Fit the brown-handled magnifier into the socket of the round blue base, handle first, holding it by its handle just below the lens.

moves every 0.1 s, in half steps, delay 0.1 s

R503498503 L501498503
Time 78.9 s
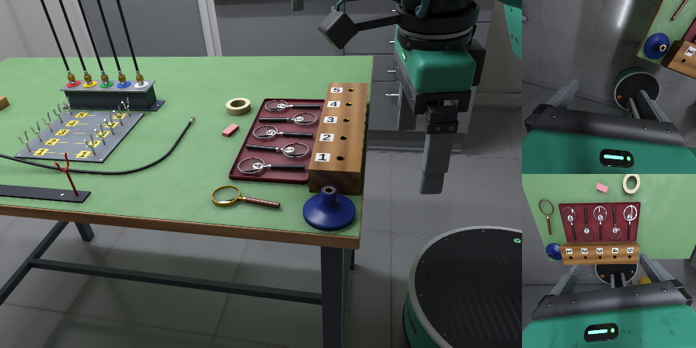C537 R511560461500600500507500600110e554517544 L534573349500600500508500600110e607536294

L494500511
L480504525499500502500
R502498501 L462510542499504504500
L446514557497506508500
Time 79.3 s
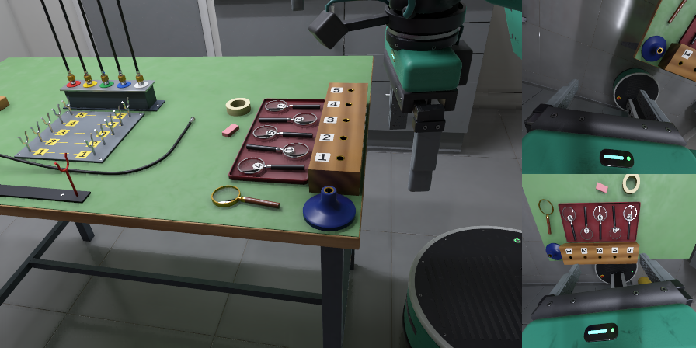C537 R511560461500600500507500600110e554517544 L531574352499600500508500600110e605534295

L437520564499508510500
L433524567498510512482e431458543
L433526567498512512500e430462547
L435530570500512511469e429468551
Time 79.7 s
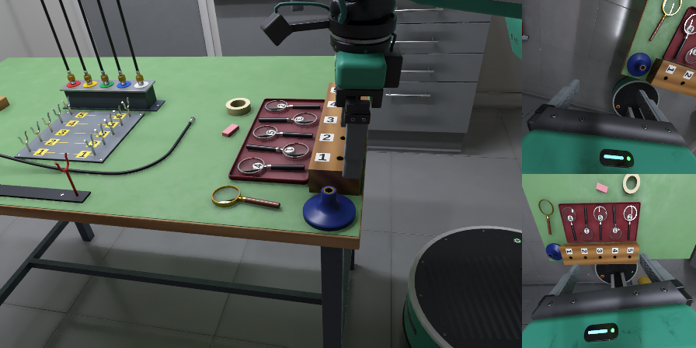C537 R511560461500600500507500600110e554517543 L517580366492600498515503599095e592525302

L435534568500510511500e429482551
L435536568500510511483e428492553
L435540568501512509500e429498555
L438544565502512507482e431506556
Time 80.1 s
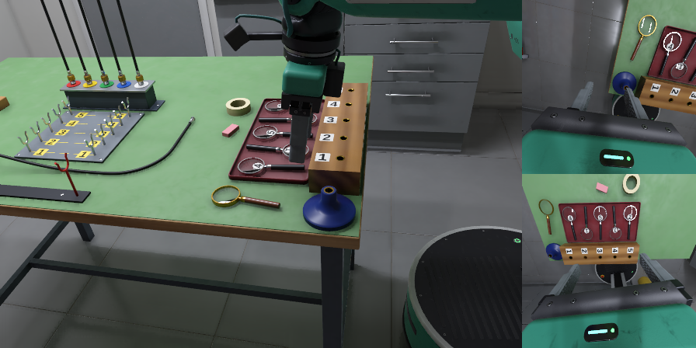C537 R511560461500600500507500600110e554517543 L502588380486599499523504597058e576521313

L441548564504512508500e436512556
L442552562504514508500e438518554
L445560559504514506500e441528551
L451566555507514505500e447534547
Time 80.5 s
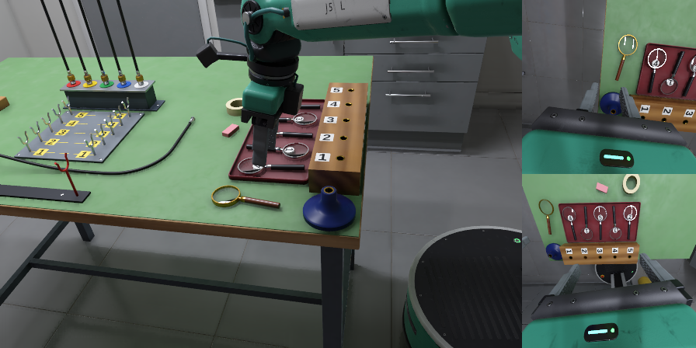C537 R511560461500600500507500600110e554517543 L489599394482598502532503595040e562522325

L461568543507512505500
L471566532505508504500
L482556519
L490542509502502501500
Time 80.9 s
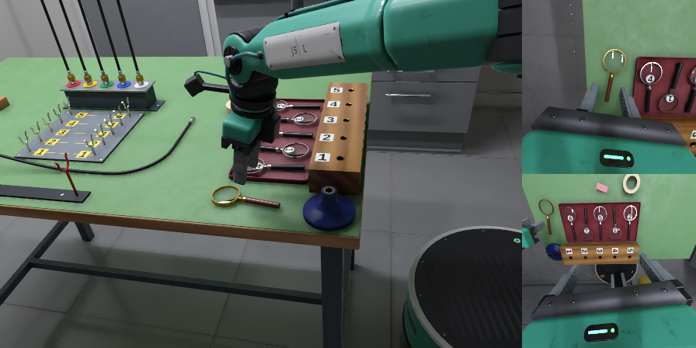C537 R511560461500600500507500600110e554517543 L481614402481598508539500592040e553530333

L498524506
L501508503
hold
L502498501
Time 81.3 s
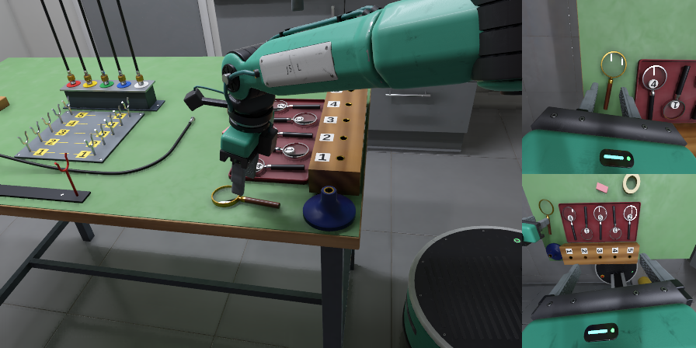C537 R511560461500600500507500600110e554517543 L480619403481598508539500592040e551534335

hold
L502510505
L504528508499502502500e488508515
L502540507e485514518
L501538504e486520514
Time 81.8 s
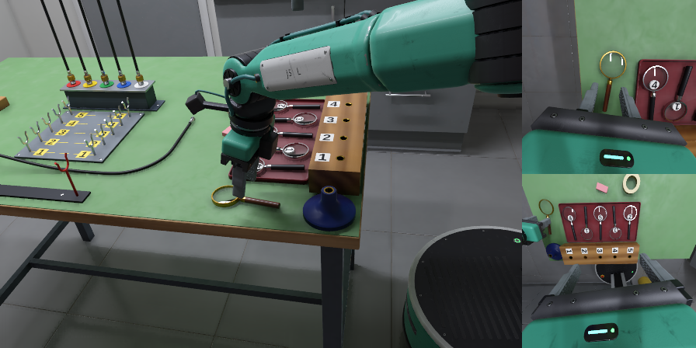C537 R511560461500600500507500600110e554517543 L480622403481598508540500592040e550534336

L501528503e490520509
L501518503
L502508501
R503498503
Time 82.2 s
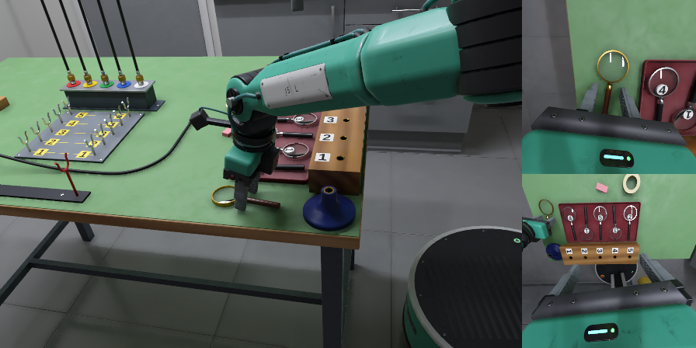C537 R511560461500600500507500600110e554517543 L479629404481598508540500592040e549537337

hold
hold
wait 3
L503496503
L505496504
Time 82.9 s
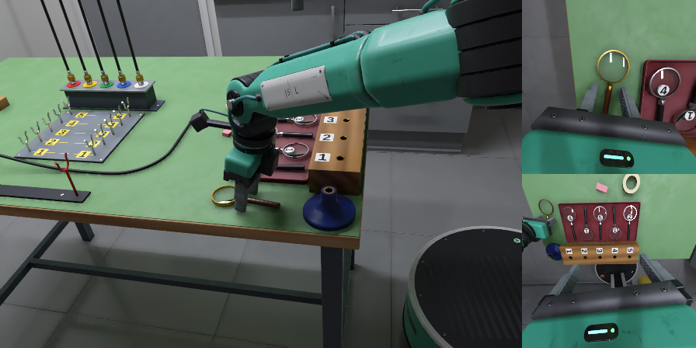C537 R511560461500600500507500600110e554517544 L479629404481598508540500592040e548538337

hold
hold
L502496501500500500460
hold
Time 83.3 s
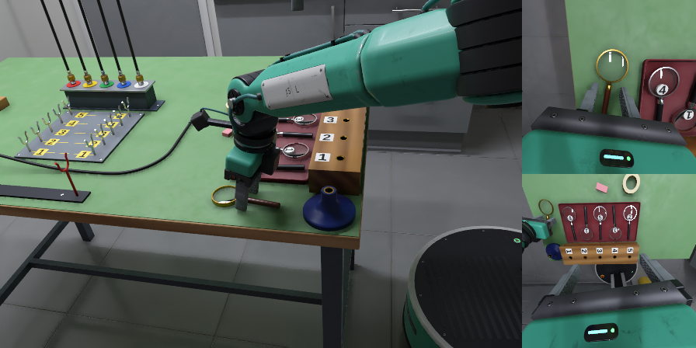C537 R511560461500600500507500600110e554517544 L480629404481598508540500592040e549538337

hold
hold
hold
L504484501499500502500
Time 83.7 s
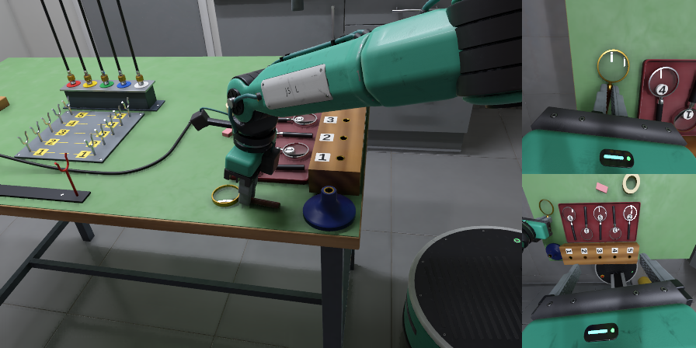C537 R511560461500600500507500600110e554517544 L479629404481598508540500592009e549537337

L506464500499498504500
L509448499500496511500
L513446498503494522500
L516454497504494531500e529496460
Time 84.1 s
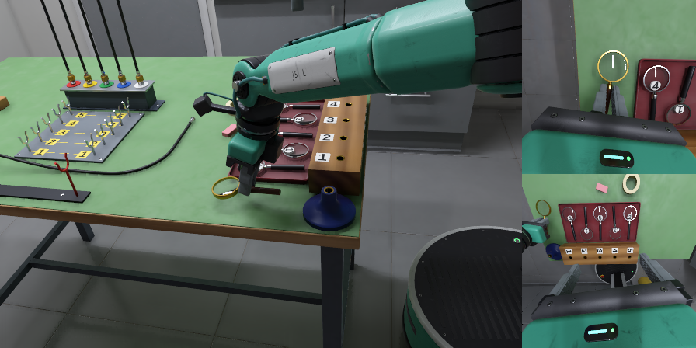C537 R511560461500600500507500600110e554517544 L480621404474596508538502593011e551534335

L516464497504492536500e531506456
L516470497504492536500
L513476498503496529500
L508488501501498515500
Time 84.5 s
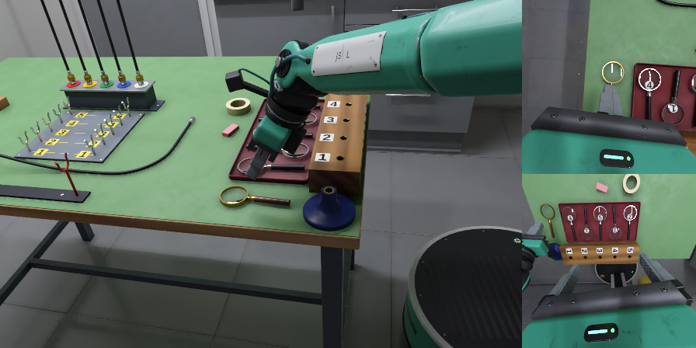C537 R511560461500600500507500600110e554517544 L484614403451587509532508594000e558533326

hold
L501498503
L502498501500500500540
L501506503500500494500
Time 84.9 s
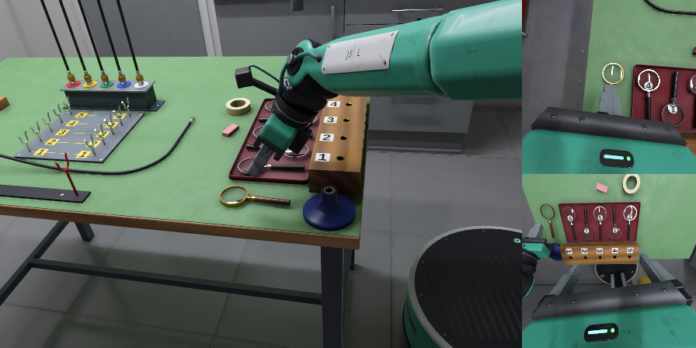C537 R511560461500600500507500600110e554517543 L484613403447584509531509595000e559533324

L501518504500500483500
L500528506497500473500
L501530504497498467500
L503532503498498465500
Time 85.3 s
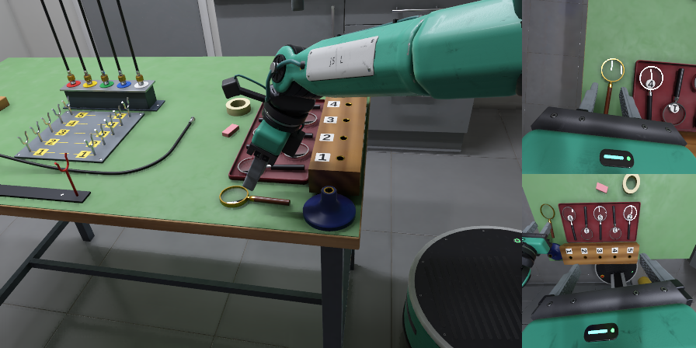C537 R511560461500600500507500600110e554517543 L484618403460591508532506595040e556534327

L505532504498498465500
L505534504499500474500e473516533
L501534504
L501528503
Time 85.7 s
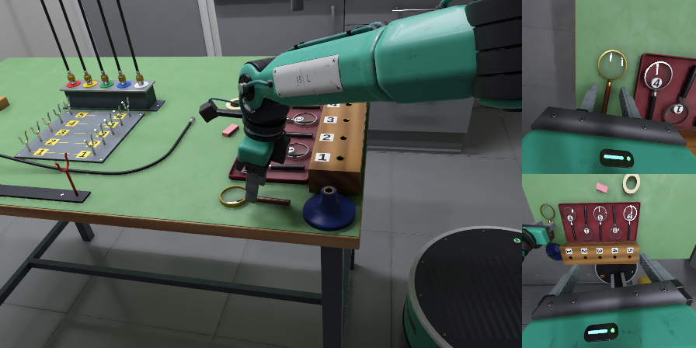C537 R511560461500600500507500600110e554517543 L484626404481598506531500595040e551537334

L501518503
L502508501
hold
L502498501
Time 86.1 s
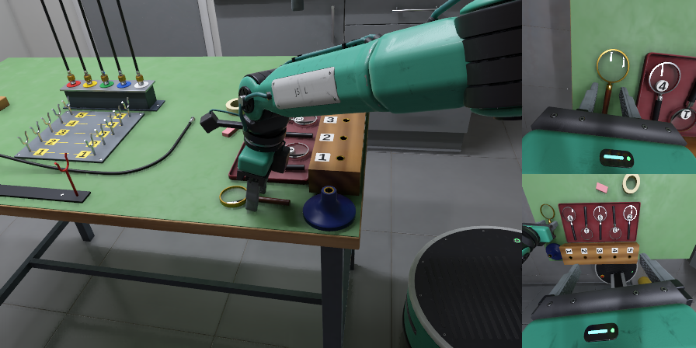C537 R511560461500600500507500600110e554517544 L484630404480598507531500595040e550539335

hold
L502498501500500500460
hold
hold
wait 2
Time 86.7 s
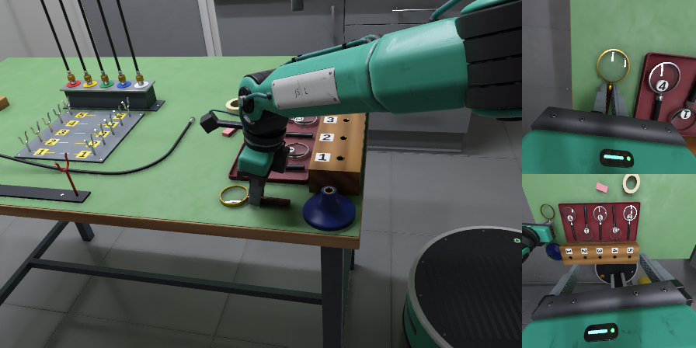C537 R511560461500600500507500600110e554517544 L484630404481598507531500595010e550539334

L504482501499500502500
L506460500501498504500
L509448499502498513500
L510448497502496524500e523472476
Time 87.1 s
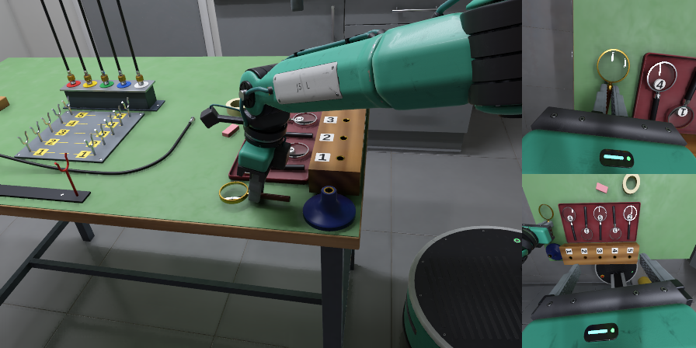C537 R511560461500600500507500600110e554517544 L484626404479598507531500595010e551537333

L511454498504496531500e527474473
L511462498504496536500
L513470498504496536500
L513472498504496536500
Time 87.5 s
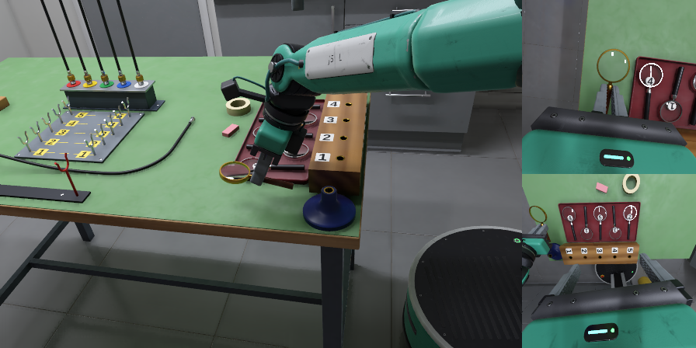C537 R511560461500600500507500600110e554517544 L486617403458591508528504596010e557532327

L514472497504498536500
L516472497505498538500
L518472496505498538500e523522470
L518470496504500537500
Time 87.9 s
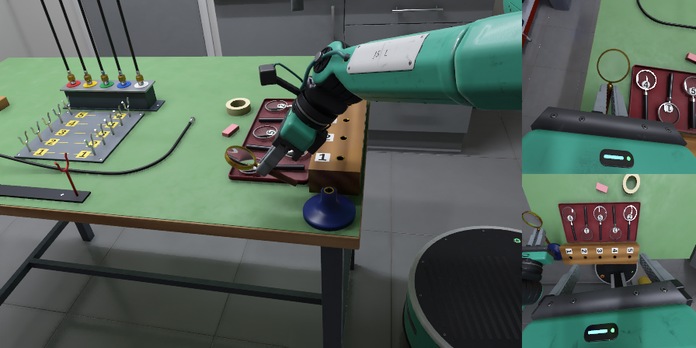C537 R511560461500600500507500600110e554517543 L489611402435576510524508597010e563535319

L519470494504500537500
L521472495506500536500
L524472494505502538500
L526472492505502538500e523534476
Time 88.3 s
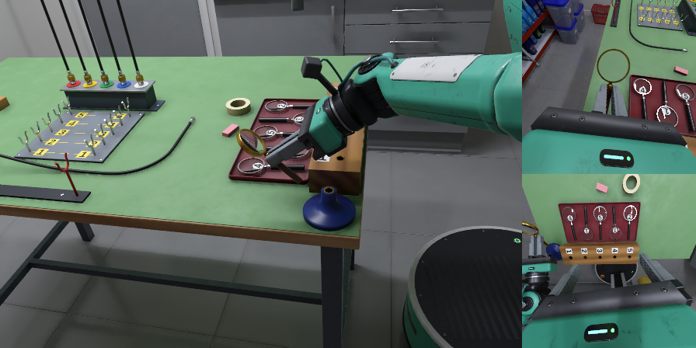C537 R511560461500600500507500600110e554517543 L493605401417555512521510597010e569542313

L528472493505502538500
L528472493506504536500
L531474490506506536500
L534476489508508537500
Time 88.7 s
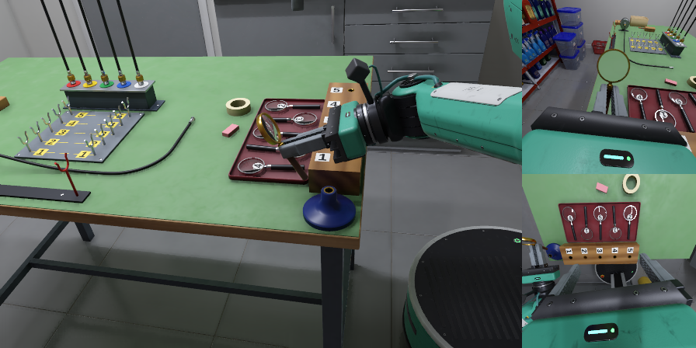C537 R511560461500600500507500600110e554517544 L498599399406530516520511597010e575549307

L536478489511508536500
L536478489511510536500e535528481
L536482488511512534500e537522479
L538486488515514531500e536520481
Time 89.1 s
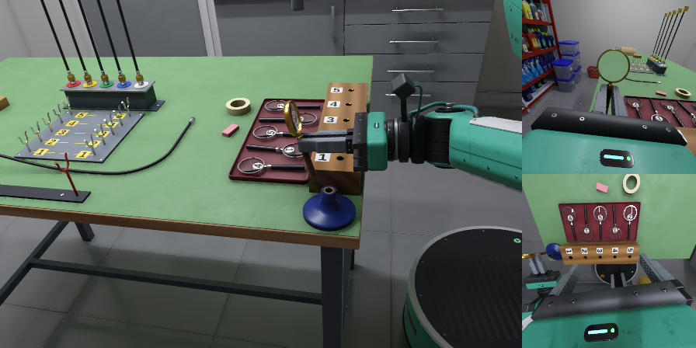C537 R511560461500600500507500600110e554517544 L505595396403503522523510597010e583557302

L534494489518516526500
L529500489519516519500
L524510494513512511500e522522493
L518518496508508507500e511522498
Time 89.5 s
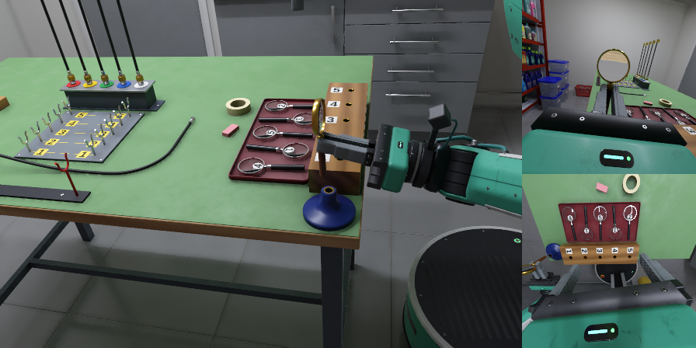C537 R511560461500600500507500600110e554517544 L512594393407482532532502595010e591561298

L511516498e502514501
hold
hold
hold
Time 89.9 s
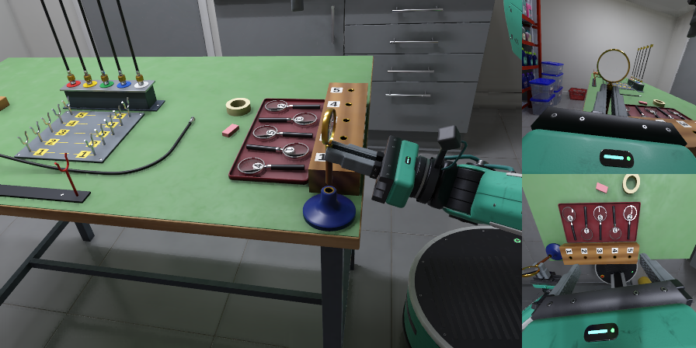C537 R511560461500600500507500600110e554517544 L515597392409477534535500594010e593564297

hold
L502500501
L501504503
L501506503
L501506503
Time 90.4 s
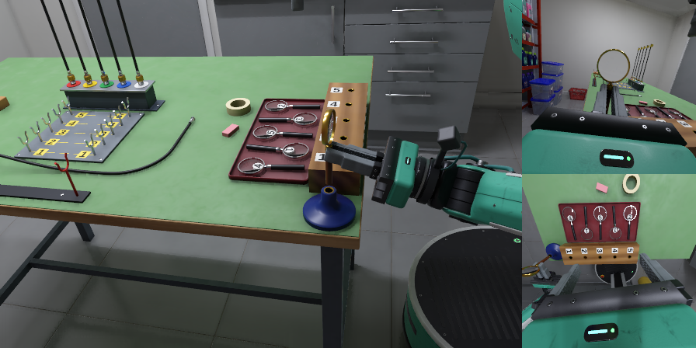C537 R511560461500600500507500600110e554517543 L515598392409477534535500594010e593564297

L504506501
L504508501501500498500
L501508503
L501508503
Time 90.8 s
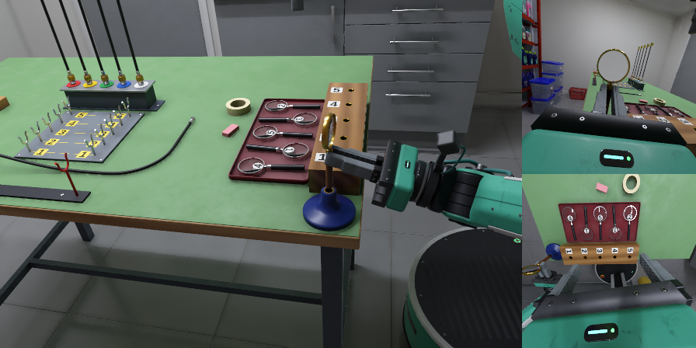C537 R511560461500600500507500600110e554517543 L515600392409478534535499594010e592565298

L502508501
L502510501
L503510503
L503508503
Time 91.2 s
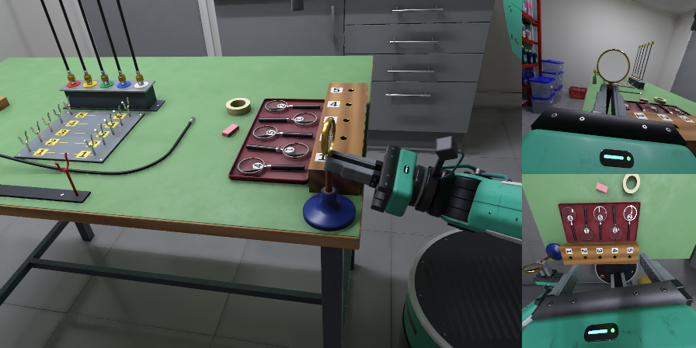C537 R511560461500600500507500600110e554517544 L514602392409478534535499594010e591566298

L504508501
L504510501
L501510503
L501510503
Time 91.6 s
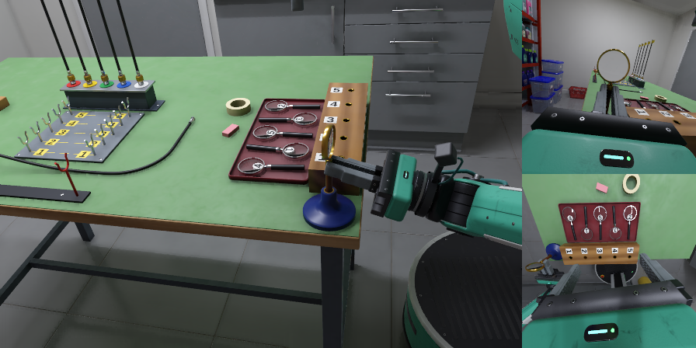C537 R511560461500600500507500600110e554517544 L515604392409478534535499594010e590567299

L504508501
L504508501
L503510503
L503510503
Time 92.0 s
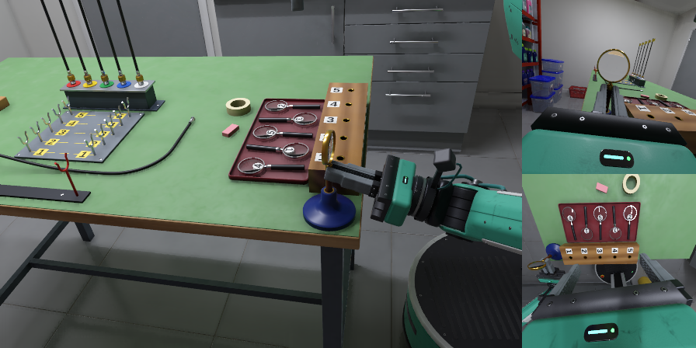C537 R511560461500600500507500600110e554517544 L514607392409478534535499594010e589568299

L504508501
L504508501
L504510501
L503510503
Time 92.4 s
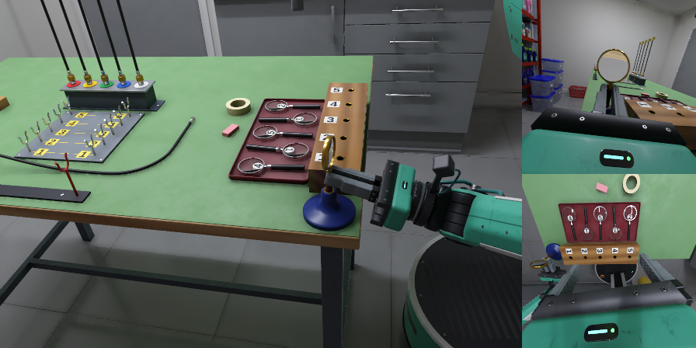C537 R511560461500600500507500600110e554517544 L514609392409478534535499594010e589569300

L503510503
L504510501
L504510501
L503508503e487500508
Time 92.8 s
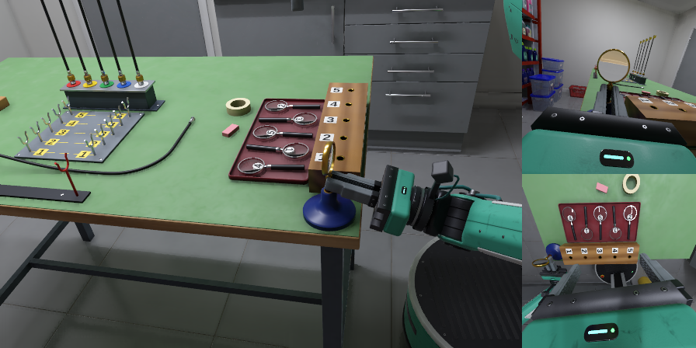C537 R511560461500600500507500600110e554517544 L514612392409478534535499594010e588571301

L503508503e489500507
L501498503500500500500e503504499
Le503502497
L502498501
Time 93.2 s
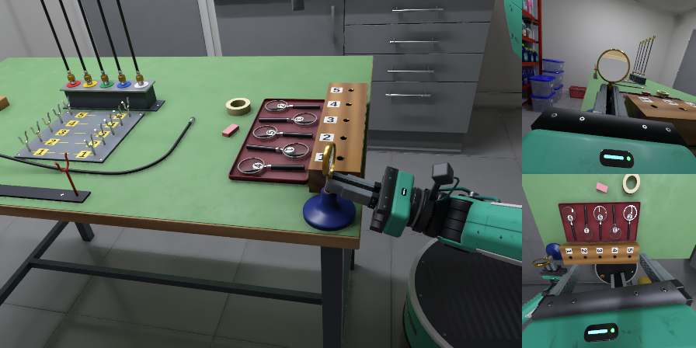C537 R511560461500600500507500600110e554517544 L514612392409477534535500594010e587571301

hold
hold
hold
L504498501499500497531
hold
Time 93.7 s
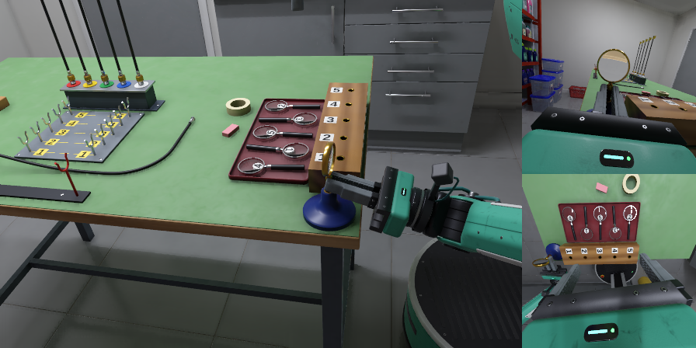C537 R511560461500600500507500600110e554517544 L514612392409477534535499594010e587571301

L503498503500500500500
hold
hold
L502498501
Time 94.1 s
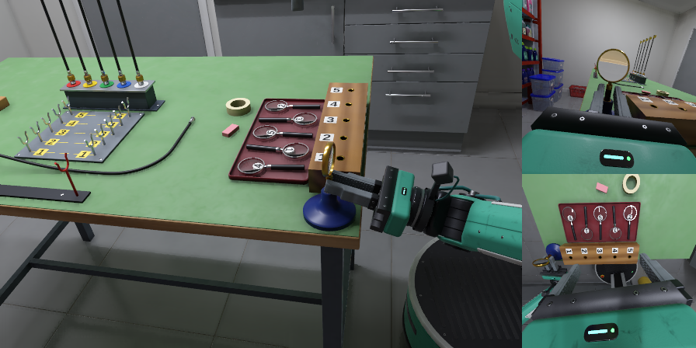C537 R511560461500600500507500600110e554517543 L515612392408478534535499594029e587571301

L504498499
L517500493
L536502489
L555498483
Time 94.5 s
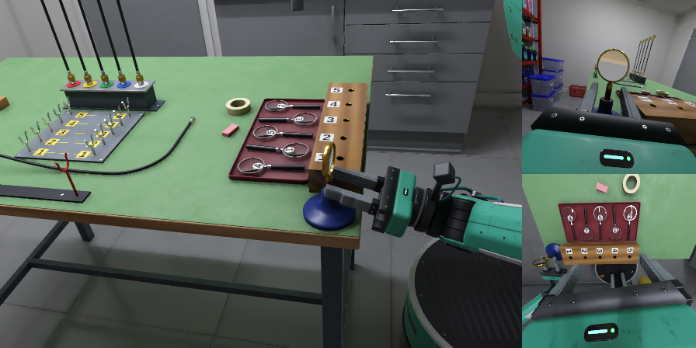C537 R511560461500600500507500600110e554517543 L516612391408478534535499594041e588570300

L565488479
L563472478e568486469
L555460482e568478471
L541458487
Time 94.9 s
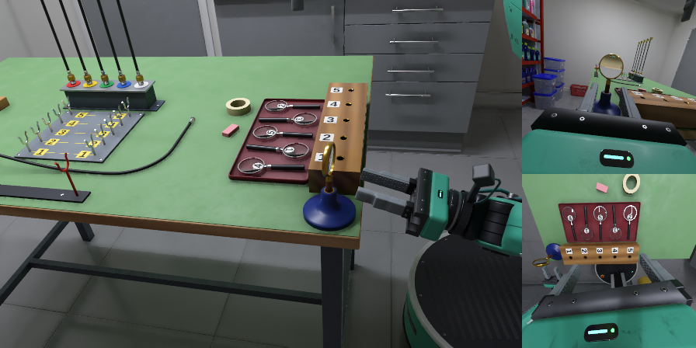C537 R511560461500600500507500600110e554517544 L528610387408478534535499594041e600569295

L523464495
L509480499
hold
hold
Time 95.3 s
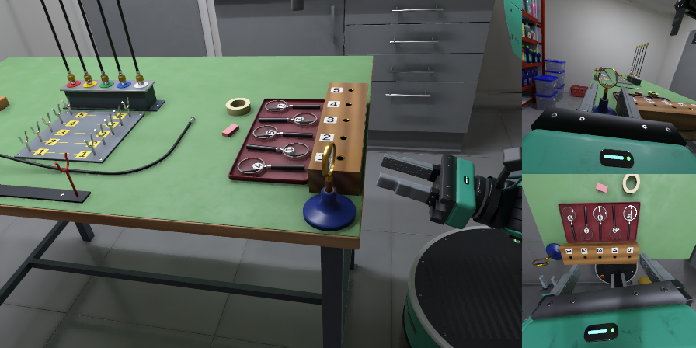C537 R511560461500600500507500600110e554517544 L534603385408478534535499594041e608565292

hold
hold
hold
hold
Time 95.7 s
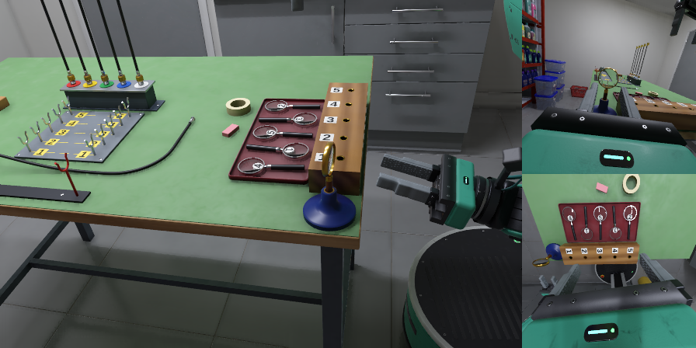C537 R511560461500600500507500600110e554517543 L534603385408478534535499594041e608565292

hold
hold
hold
hold
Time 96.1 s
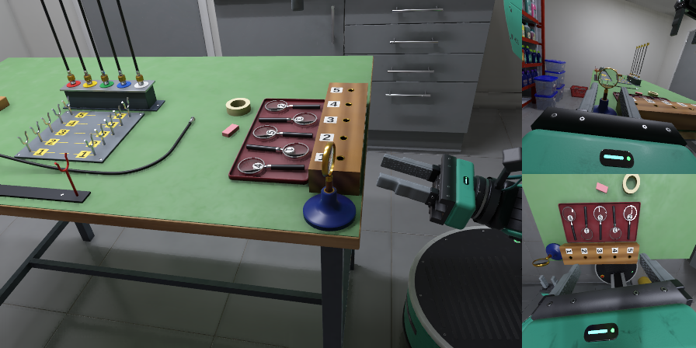C537 R511560461500600500507500600110e554517543 L534603385408478534535499594041e608565292

done
